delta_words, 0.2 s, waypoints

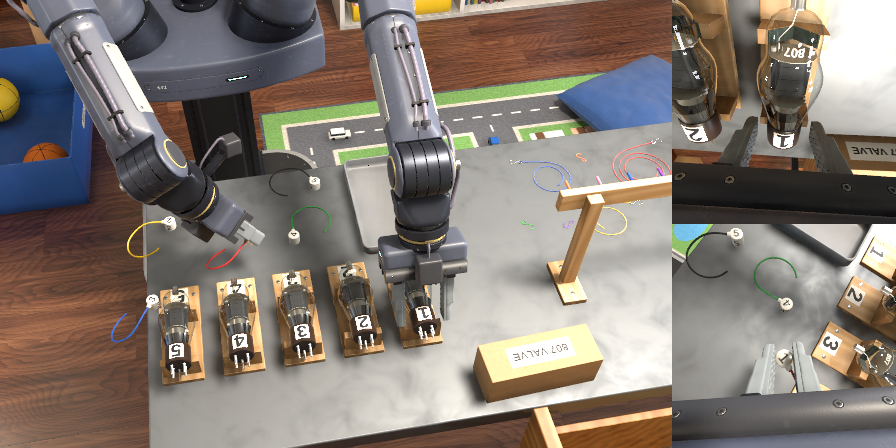R -141 902 743, 46 86 23, 68 -17 -71, 17. L 109 910 603, 5 94 -33, 99 0 16, 53. Camera 1768, -1 77 64, 100 1 0

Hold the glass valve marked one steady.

R right 27 tipnear 10 ccw 3 tipleft 1 close 17 L left 1 down 1 tipaway 0 close 37
